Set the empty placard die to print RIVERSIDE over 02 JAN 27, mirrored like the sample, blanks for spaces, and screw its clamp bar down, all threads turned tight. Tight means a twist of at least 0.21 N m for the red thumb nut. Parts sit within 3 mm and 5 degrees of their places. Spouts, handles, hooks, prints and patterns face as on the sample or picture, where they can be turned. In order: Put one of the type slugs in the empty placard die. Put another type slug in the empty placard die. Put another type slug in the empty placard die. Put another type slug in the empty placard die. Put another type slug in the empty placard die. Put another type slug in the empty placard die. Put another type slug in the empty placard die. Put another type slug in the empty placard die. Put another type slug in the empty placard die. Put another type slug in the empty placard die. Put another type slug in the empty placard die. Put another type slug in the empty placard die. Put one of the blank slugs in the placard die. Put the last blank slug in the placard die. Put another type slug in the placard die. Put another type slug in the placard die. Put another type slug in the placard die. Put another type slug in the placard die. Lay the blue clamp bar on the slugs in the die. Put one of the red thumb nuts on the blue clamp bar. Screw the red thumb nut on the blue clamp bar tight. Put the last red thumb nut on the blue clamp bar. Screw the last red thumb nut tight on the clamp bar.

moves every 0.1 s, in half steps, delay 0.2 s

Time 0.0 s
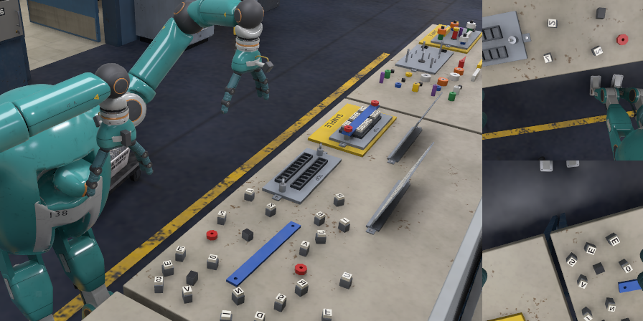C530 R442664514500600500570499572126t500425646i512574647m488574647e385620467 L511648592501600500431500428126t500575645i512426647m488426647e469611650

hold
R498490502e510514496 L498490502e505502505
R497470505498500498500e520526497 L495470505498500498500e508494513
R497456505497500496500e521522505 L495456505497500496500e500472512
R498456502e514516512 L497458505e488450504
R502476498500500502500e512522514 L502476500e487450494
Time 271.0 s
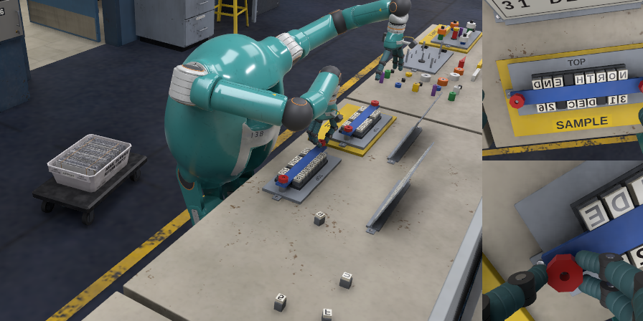C530 R580717668501600500412501452022t500481645i512519646m488520646e548662600 L642672723500600500435500424126t500575645i512426647m488426647e600645777

R500500498502610500500
R500500498502610500500
R500500498500612500500
R500500498500614502500
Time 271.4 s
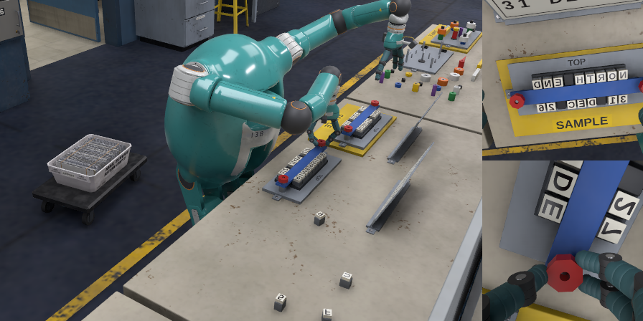C530 R580717668501600501403501524022t500481645i512519646m488520646e547664600 L642672723500600500435500424126t500575645i512426647m488426647e600645777

R500500498502612500500
R498500498502610500500t500510497i500490497e498510498
R498500498500612500500
R498500500500614500500
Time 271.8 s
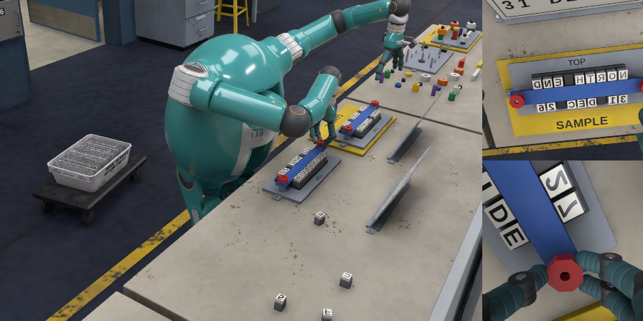C530 R580717668501600501452500588022t500481645i512519646m488520646e547667600 L642672723500600500435500424126t500575645i512426647m488426647e600645777

R498500500502612500500e500500498
R498500498502610500500e501488496
R498500500500612500500
R498502500500612500500
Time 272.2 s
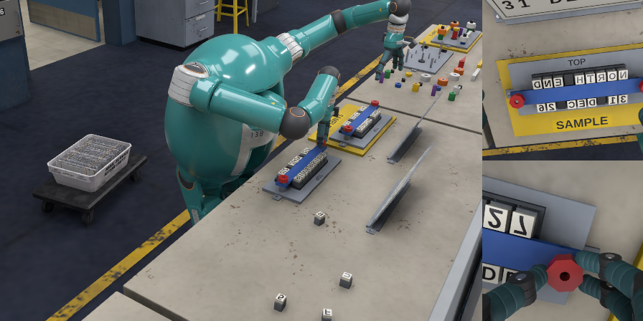C530 R579717668501600501533499594022t500481645i512519646m488520646e547669600 L642672723500600500435500424126t500575645i512426647m488426647e600645777

R498502500502612500500e498510502
R498500500502612500500e502488498
R500500500502612502500
R500502500502612502500
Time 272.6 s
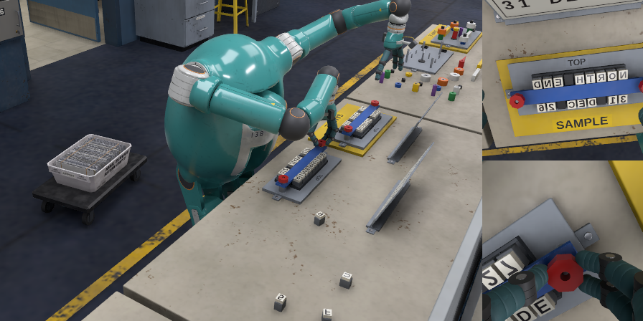C530 R579717668502600500592498539022t500481645i512519646m488520646e547670601 L642672723500600500435500424126t500575645i512426647m488426647e600645777

R500502500500612500500e500506502
R500500500500612500500e504482499
R500500500500612500500
R500502500500612500500
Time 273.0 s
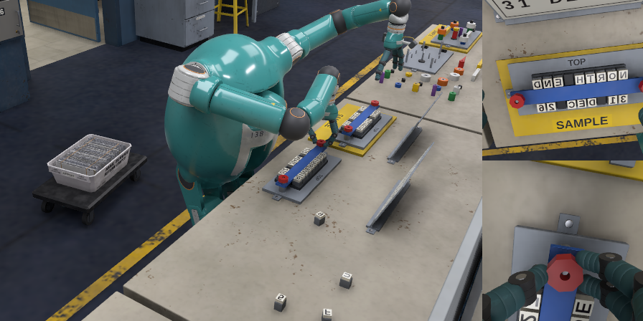C530 R579717668501600500591499459022t500481645i512519646m488520646e547670601 L642672723500600500435500424126t500575645i512426647m488426647e600645776

R500502500502612500500e499514504
R500500500502608500500
R500500500500592500500
R500502500500572500500t500508497i500492497m500493498
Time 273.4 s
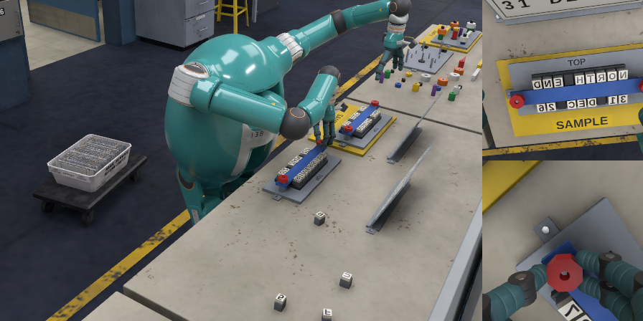C530 R580717669501600500530500405022t500480645i512519646m488520646e547670602 L642672723500600500435500424126t500575645i512426647m488426647e600645777

R500502500500542500500t500503499i500497499m500498499
Rt500499500i500501500m500501500
R498500500500502500500t500498500i500502500m500502500
Rt500497500i500504500m500503500
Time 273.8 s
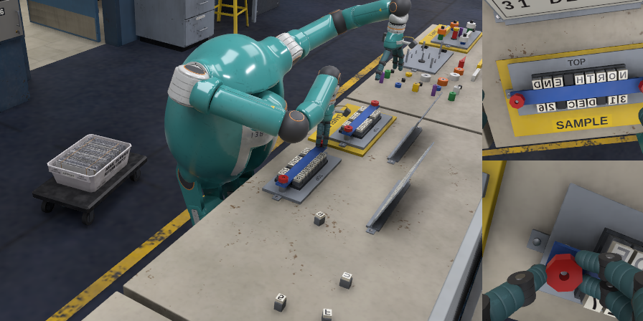C530 R580717668501600500487500401023t500479645i512519646m488520646e546672602 L642672723500600500435500424126t500575645i512426647m488426647e600645777

Rt500497500m500503500
hold
R500500500500496500500m500499500
R500500500500472500500t500499500i500501500m500500501
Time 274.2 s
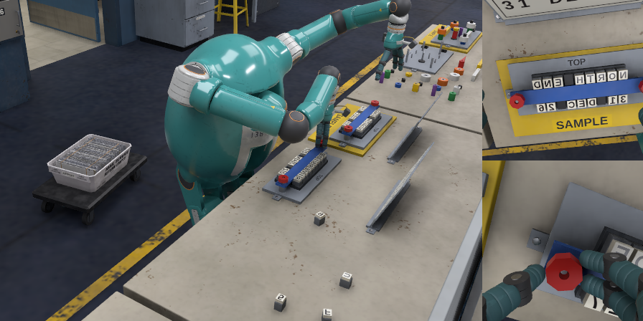C530 R580717668501600500487500401030t500476645i512523646m488523646e546673602 L642672723500600500435500424126t500575645i512426647m488426647e600645777

R500500500500444500500i500501500
R500500500500418500500t500499500i500501500m500501500
R498500500498398500500m500501500
R498500500498390500500
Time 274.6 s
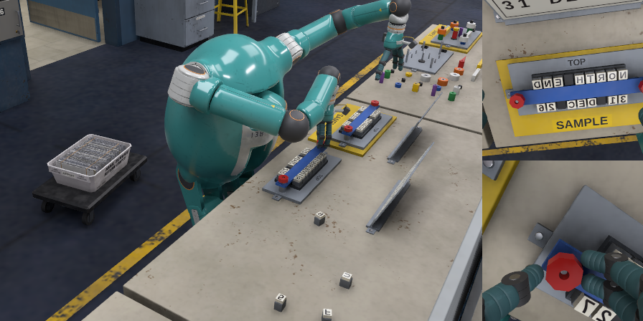C530 R580717668501600500516500401032t500475645i512524646m488524647e547672602 L642672723500600500435500424126t500575645i512426647m488426647e600645777

R498500498498390500500e503478494
R500500498500388500500
R500500498500388502500
R500500498498388502500
